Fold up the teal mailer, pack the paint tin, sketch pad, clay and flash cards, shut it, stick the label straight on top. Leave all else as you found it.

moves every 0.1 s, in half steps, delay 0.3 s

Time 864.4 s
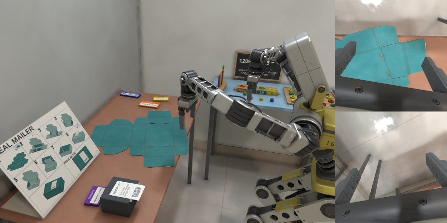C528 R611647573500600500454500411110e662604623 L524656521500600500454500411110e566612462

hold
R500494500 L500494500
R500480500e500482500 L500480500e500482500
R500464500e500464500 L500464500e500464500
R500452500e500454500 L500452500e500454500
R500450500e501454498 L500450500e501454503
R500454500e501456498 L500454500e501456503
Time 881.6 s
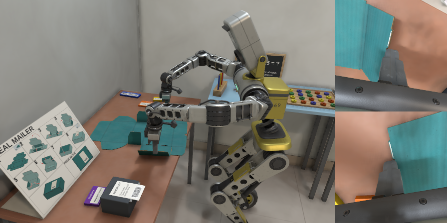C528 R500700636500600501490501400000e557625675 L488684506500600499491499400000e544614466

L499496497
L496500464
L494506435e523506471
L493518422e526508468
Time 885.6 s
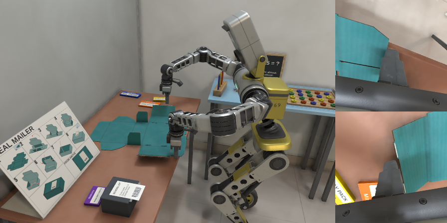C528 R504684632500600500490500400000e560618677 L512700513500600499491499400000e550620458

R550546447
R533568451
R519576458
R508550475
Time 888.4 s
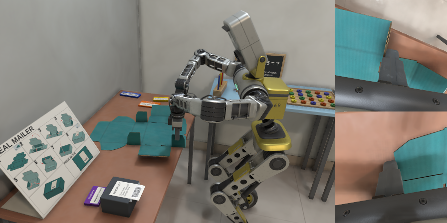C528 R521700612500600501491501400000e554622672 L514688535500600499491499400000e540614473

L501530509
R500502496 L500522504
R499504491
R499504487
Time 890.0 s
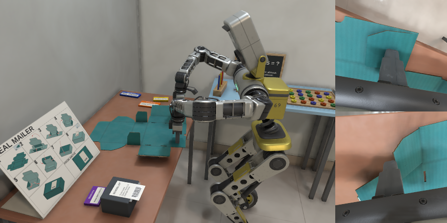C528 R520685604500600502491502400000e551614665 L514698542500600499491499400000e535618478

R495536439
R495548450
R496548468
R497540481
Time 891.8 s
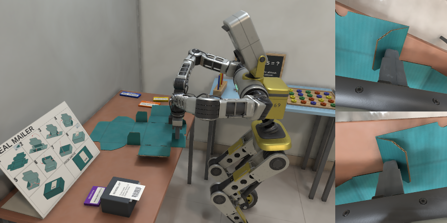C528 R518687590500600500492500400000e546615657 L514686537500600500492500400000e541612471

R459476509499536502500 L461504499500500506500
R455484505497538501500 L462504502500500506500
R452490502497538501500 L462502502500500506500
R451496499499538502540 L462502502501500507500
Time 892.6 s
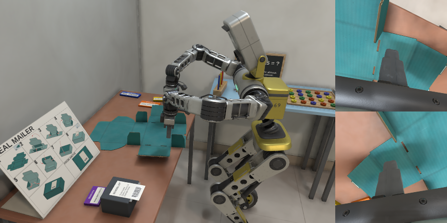C528 R504676600498600499451498413025e547612658 L501682529493600501492500400000e542612469

R450500497498538504500 L482508529501500507500
R450500497499538502500 L490508535501500507540e485496526
R451498497497536501500 L494506534501498507540e487492527
R451498499497536503500 L498506536501500507540
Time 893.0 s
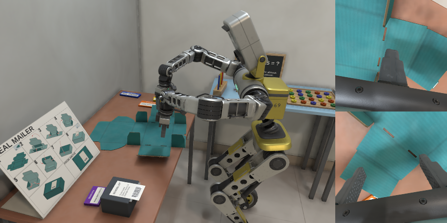C528 R493675599495600498429495430090e544613653 L495683533487599501492500400000e539613474

R449498498498538504500 L500506537500500506540
R450498497498538504500 L500506537500500506533
R451500497498536504500 L498506536501500507500
R451500497499536502500 L500506537501500507500
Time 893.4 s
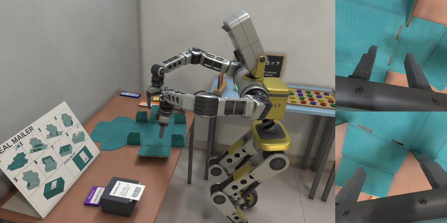C528 R483675599494600498413493452090e541614645 L494684541483598502492500400062e536612480

R451502497499536502500 L500508537501500507500
R452510495498538504500 L500508537501500507500
R460522497498538504500 L498510536500500506500
R471534497498534504500 L499512534500500506500
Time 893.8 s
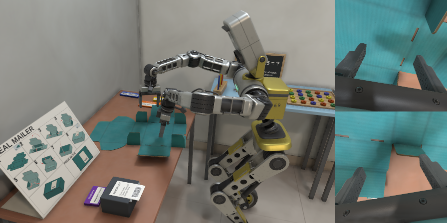C528 R472675599492600499403492478090e537617635 L494686549478597502492500400080e533612485

R484544498499524502500 L500516532501500507500
R493550497499514502500 L500520530501500507500e490502529
R496550498 L501524529500500506500
R498550499 L501524529500500506500
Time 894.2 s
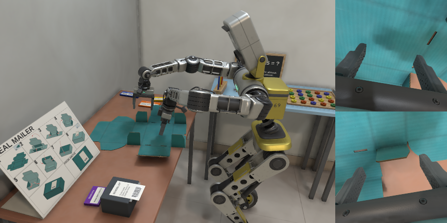C528 R464680598490600500401490504090e536623627 L494688557473596502492500400080e531613491

R499550497 L502528527501500507500
R502546496 L502528522501500507500
R507528499 L501532513
R513510499 L500532504
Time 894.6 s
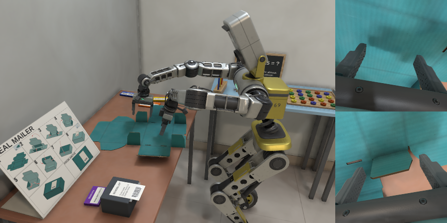C528 R464691598490599500401490508090e535629626 L494693563468595502492500400080e529615497

R515496500 L500530500
R518490499 L501528498
R518484499e502474520 L501530498
R523476497
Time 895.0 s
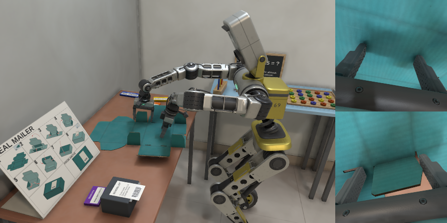C528 R466696597489599501401489508090e535629629 L494698565465594503492500400080e528618500

R530468495500498489500
R538466496499498482500
R546468493499500476500
R552470493499500471487
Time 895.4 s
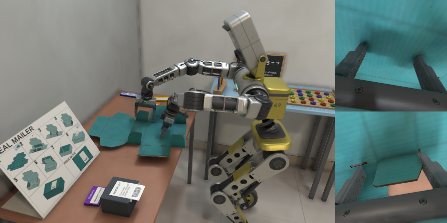C528 R468690597487599501401487508091e536623633 L494698565465593503492500400080e528618500

R554478494500498470500
R554490496499498471485
R547500496498498473500
R543510496497498475486
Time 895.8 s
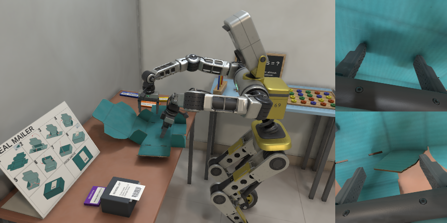C528 R476681596500600500400500509079e537619634 L494698565464593503492500400080e528618500

R536520496499500482500
R529526497
R523532497
R518536499 L501528498
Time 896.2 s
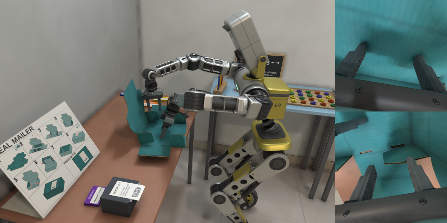C528 R485680595515599499401515508050e537619636 L494698565464593503492500400080e528618500

R512534498 L500514500
L507498499e503488499
L535478499
L565462501
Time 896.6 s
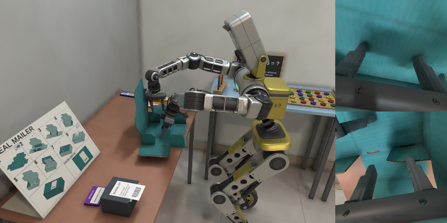C528 R488681595513599498401513509051e538618639 L494698565464593503492500400080e528618500

L586472501
L594492502e506478502
L598502504e502484512
L597506505e498490521
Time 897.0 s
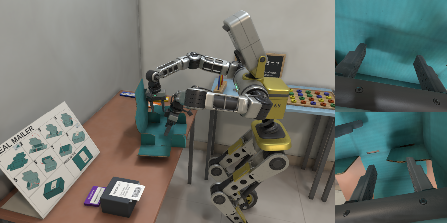C528 R488681595513599499401513509050e538618639 L504693565465594503492500400080e530613498

L589508519e494498541
L577514538e490508565
L545520564e490518582
L513522579e494522584
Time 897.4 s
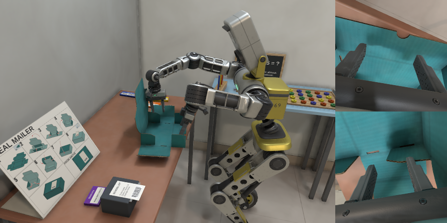C528 R488681595513599499401513509050e538618639 L525693566465594503492500400080e529610503

L499518556
L498508521
hold
hold
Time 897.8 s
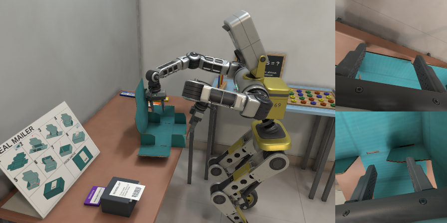C528 R488681595513599499401513509050e538618639 L534697579466594502492500400080e528614518

R512532498
hold
L494502500
hold
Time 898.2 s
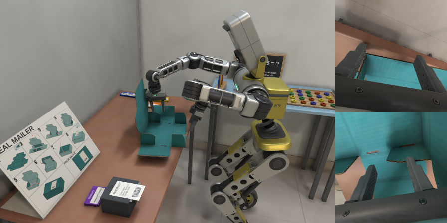C528 R488681595513599499401513509050e538618639 L534697580466594503492500400080e528614518

hold
hold
L486502498
L476502496
L473500497
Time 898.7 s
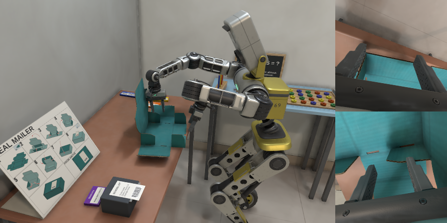C528 R488681595513599499401513509050e538618639 L533697580466594503492500400080e528615518

L478496502
L481488503
L478478502
L469466502
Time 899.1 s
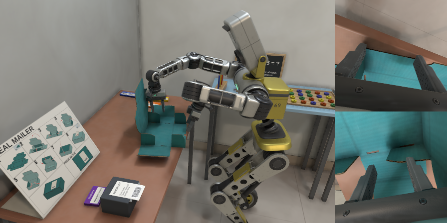C528 R488681595512599499401513509050e538618639 L530697580466594503492500400080e528615516

L460460503
L448460505
L438464505
L431472504e505484493
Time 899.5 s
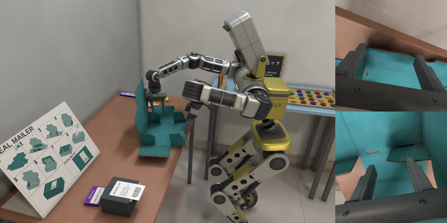C528 R488681595512599499401512509051e538618639 L527692580467595503490500400080e529612513

L431482504
L436498504
R513532499500498489522 L445510503
R521530496499498491500 L462518502
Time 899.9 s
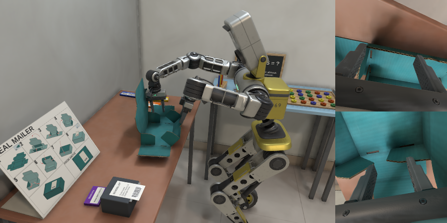C528 R488681595512599499401512509051e538618639 L517683581467594503490500400080e530608511

R521532496501498498500 L478522502
R514534497501498507500
R512534496501498513491 L493518497
R506534496500498506500 L492494484
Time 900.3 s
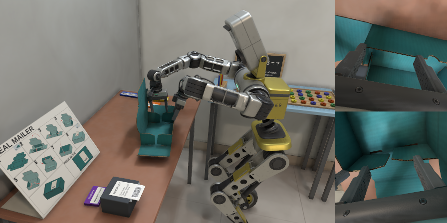C528 R491681594511599499401511509072e539617642 L509680582465594503490500400080e529609511

R506532496 L485468463
L478464437501498503500
L473482419e516486418
L468498409500500504500e519496417
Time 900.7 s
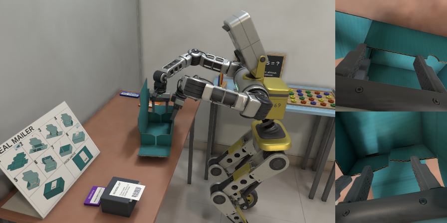C528 R491682594499600499400499509063e540615646 L507679580466594503491500400080e530607507

L466498408500500504460e524500417
L468500409500498504460e527504418
L468500409500498504460e532508422
L468502409498500504480e535510426
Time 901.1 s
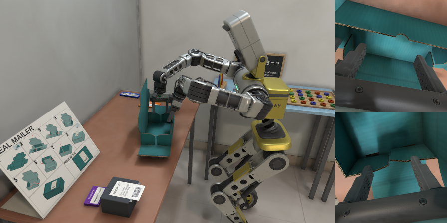C528 R491682594500600500400500509064e540615645 L502675562463593503492500400078e534606489

L466500408498500504500e538512429
L466502408500500504500e541516432
L468506409500500504500e544516436
L470508410500500504500
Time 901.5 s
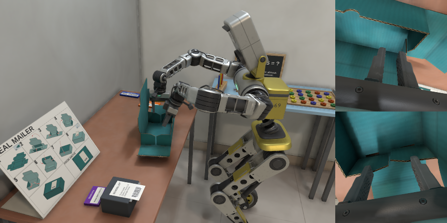C528 R491682594500600500400500509064e540615645 L495674543460591503492500400020e541608473

L468510409
L468512409500500504500
L468512409
L470512410498500504500
